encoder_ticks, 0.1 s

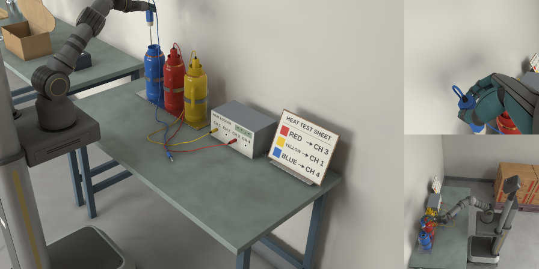R joints -5 48 53 66 72 -62 -18, 676 269 460, 79 44 -43, 48 -88 -1, 26, tips 13 19 104, 18 56 105, 3 58 105. Torso joints 578. Base. Camera -504 -1438 1083, 56 64 -53, 75 -66 1
1996,2589,2654,2794,2873,1340,1842,26,13,19,104,18,56,105,3,58,105,578,0,0,2048

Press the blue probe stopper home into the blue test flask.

1945,2651,2636,2684,2854,1351,1809,11,14,38,99,17,42,101,3,51,103,578,0,0,2048
